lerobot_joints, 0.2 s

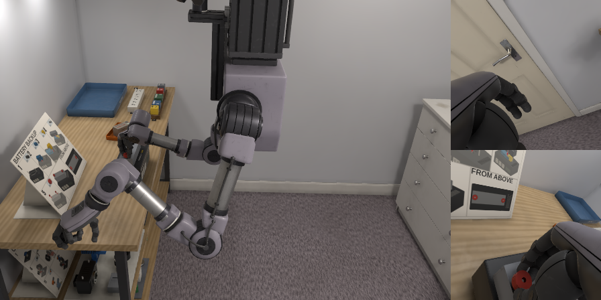R joints 6 0 102 -27 -82 47, 482 -344 149, 1 1 -100, 66 -75 0, 16, tips 13 31 124, 22 63 125, 5 62 125, -12 43 55, -28 40 51. L joints 10 16 126 5 -100 20, 469 349 281, -1 0 -100, -96 -26 0, 60, tips 15 -9 124, 24 -84 125, 5 -84 125, -11 -40 66, -27 -37 59. Torso joints 789. Base. Camera 110 1257 1099, -3 -87 -50, -100 1 4
{"right_j1.pos": 6.0, "right_j2.pos": -0.4, "right_j3.pos": 101.7, "right_j4.pos": -27.3, "right_j5.pos": -82.0, "right_j6.pos": 46.5, "right_grip.pos": 17, "right_thumb_x.pos": 12.7, "right_thumb_y.pos": 31.4, "right_thumb_z.pos": 123.9, "right_index_x.pos": 21.9, "right_index_y.pos": 63.1, "right_index_z.pos": 125.0, "right_middle_x.pos": 5.0, "right_middle_y.pos": 61.9, "right_middle_z.pos": 125.0, "right_ring_x.pos": -11.8, "right_ring_y.pos": 42.8, "right_ring_z.pos": 55.5, "right_little_x.pos": -27.8, "right_little_y.pos": 40.2, "right_little_z.pos": 50.6, "left_j1.pos": 9.7, "left_j2.pos": 16.0, "left_j3.pos": 125.9, "left_j4.pos": 5.3, "left_j5.pos": -100.1, "left_j6.pos": 20.1, "left_grip.pos": 62, "left_thumb_x.pos": 15.0, "left_thumb_y.pos": -9.3, "left_thumb_z.pos": 124.0, "left_index_x.pos": 23.9, "left_index_y.pos": -84.0, "left_index_z.pos": 125.2, "left_middle_x.pos": 5.0, "left_middle_y.pos": -84.3, "left_middle_z.pos": 124.8, "left_ring_x.pos": -11.3, "left_ring_y.pos": -39.8, "left_ring_z.pos": 65.9, "left_little_x.pos": -27.0, "left_little_y.pos": -37.2, "left_little_z.pos": 59.4, "t1.pos": 788.6, "forward.pos": 0.0, "left.pos": 0.0, "turn_left.pos": 0.0}

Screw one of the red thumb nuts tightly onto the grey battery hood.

{"right_j1.pos": 12.4, "right_j2.pos": -4.2, "right_j3.pos": 91.8, "right_j4.pos": -39.5, "right_j5.pos": -92.5, "right_j6.pos": 69.0, "right_grip.pos": 1, "right_thumb_x.pos": 22.4, "right_thumb_y.pos": 50.4, "right_thumb_z.pos": 117.4, "right_index_x.pos": 20.9, "right_index_y.pos": 52.7, "right_index_z.pos": 122.1, "right_middle_x.pos": 5.0, "right_middle_y.pos": 54.8, "right_middle_z.pos": 122.3, "right_ring_x.pos": -11.6, "right_ring_y.pos": 42.0, "right_ring_z.pos": 56.2, "right_little_x.pos": -27.3, "right_little_y.pos": 39.4, "right_little_z.pos": 51.3, "left_j1.pos": 9.6, "left_j2.pos": 16.0, "left_j3.pos": 126.0, "left_j4.pos": 5.4, "left_j5.pos": -100.1, "left_j6.pos": 20.2, "left_grip.pos": 63, "left_thumb_x.pos": 15.1, "left_thumb_y.pos": -9.1, "left_thumb_z.pos": 124.0, "left_index_x.pos": 24.3, "left_index_y.pos": -84.2, "left_index_z.pos": 125.2, "left_middle_x.pos": 5.0, "left_middle_y.pos": -84.5, "left_middle_z.pos": 124.8, "left_ring_x.pos": -11.5, "left_ring_y.pos": -39.6, "left_ring_z.pos": 66.3, "left_little_x.pos": -27.2, "left_little_y.pos": -37.2, "left_little_z.pos": 59.5, "t1.pos": 788.6, "forward.pos": -0.1, "left.pos": -0.3, "turn_left.pos": 0.0}
